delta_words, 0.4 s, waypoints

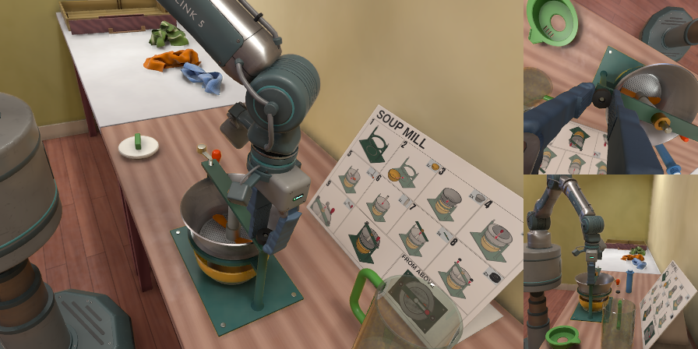R 31 441 435, -4 100 5, -61 -6 79, 27. Camera 1413, 5 60 80, 100 -8 0

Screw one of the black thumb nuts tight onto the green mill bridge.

R right 13 away 3 cw 56 close 27
